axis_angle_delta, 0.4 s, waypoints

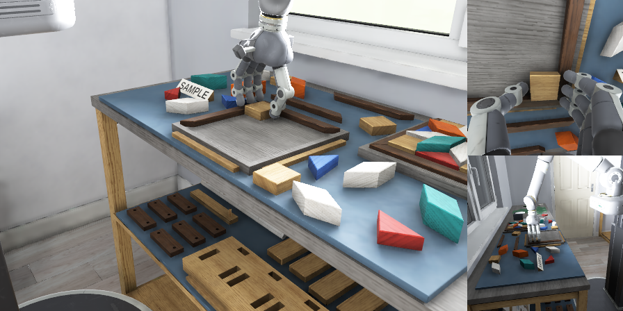R 558 -119 57, 1 15 -99, 2 99 15, 65, tips 0 -45 176, 30 43 178, 0 43 178, -30 43 178. Base. Camera -117 -844 375, 57 71 -42, 78 -63 0

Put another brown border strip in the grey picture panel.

position: 0.0 0.1 2.2; gripper: 6.6; thumb: 0.0 0.0 0.0; index: 0.0 0.0 0.0; middle: 0.0 0.0 0.0; ring: 0.0 0.0 0.0
base: 0.0 0.0 0.0
